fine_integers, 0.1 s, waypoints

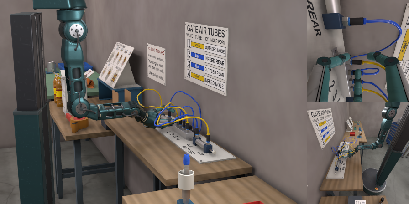R 525 221 75, 94 33 -7, 23 -48 85, 50, tips 0 -31 152, 30 17 152, -29 17 152. Base. Camera 398 -2044 697, 1 97 -23, 100 -1 -1
52505,22069,7502,15768,12601,17650,4978,0,-3149,15233,2988,1725,15235,-2907,1678,15228,0,0,0

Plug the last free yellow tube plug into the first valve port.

49512,21756,7642,15824,12608,17615,5261,0,-3587,15270,2996,1705,15219,-2962,1722,15227,56,0,2
